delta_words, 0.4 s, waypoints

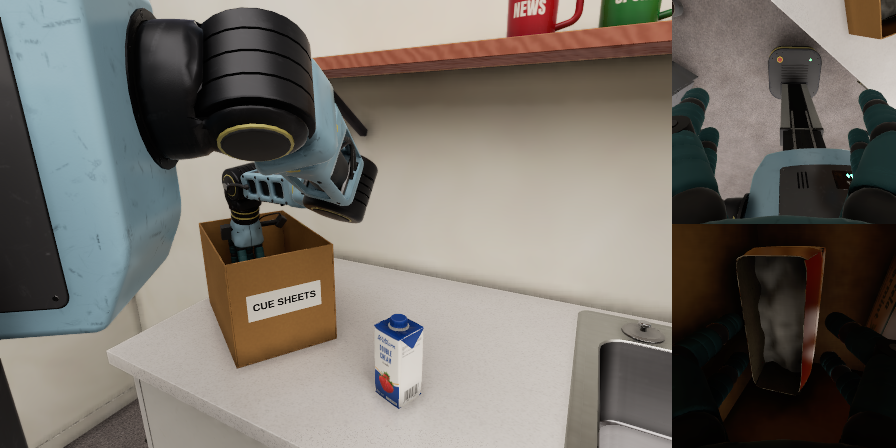R -218 362 872, -12 96 25, 43 27 -86, 63, tips 19 -40 131, 19 40 131, -19 40 131, -19 -40 131. L -413 -30 569, 0 100 0, 100 0 9, 112, tips 19 66 131, 19 -66 131, -19 -66 131, -19 66 131. Camera 454, -1 29 96, 100 4 0

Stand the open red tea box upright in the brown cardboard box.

R left 2 away 3 close 14t500507500i500492500m500493500r500507500 L right 0 tipaway 0
